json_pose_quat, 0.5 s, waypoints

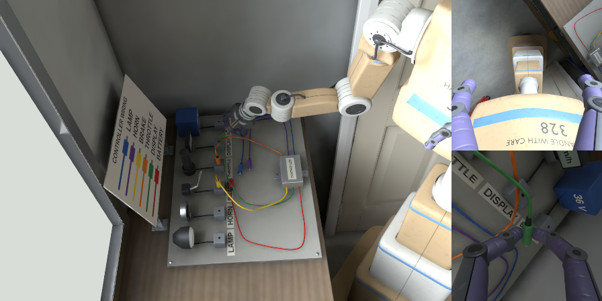R 152 -697 955, 2 -53 -85, -8 -84 53, 9, tips 0 -12 146, 0 13 146. L 284 -3 1446, 0 0 -100, 0 -100 0, 126, tips 0 75 146, 0 -74 147. Base. Camera 851 -1 2090, -42 -45 -79, -63 77 -10
{"right": {"position": [0.152, -0.697, 0.955], "rotation": [0.277, 0.960, -0.034, 0.020], "gripper": 0.009, "thumb": [0.000, -0.012, 0.146], "index": [0.000, 0.013, 0.146]}, "left": {"position": [0.284, -0.003, 1.446], "rotation": [0.002, -1.000, 0.000, 0.001], "gripper": 0.126, "thumb": [0.000, 0.075, 0.146], "index": [0.000, -0.074, 0.147]}, "base": [0.000, 0.000, 0.000]}

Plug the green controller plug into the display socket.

{"right": {"position": [0.164, -0.700, 0.985], "rotation": [0.396, 0.892, -0.114, 0.186], "gripper": 0.000, "thumb": [0.000, 0.005, 0.137], "index": [0.000, -0.013, 0.133]}, "left": {"position": [0.284, -0.002, 1.446], "rotation": [0.001, -1.000, 0.000, 0.000]}}
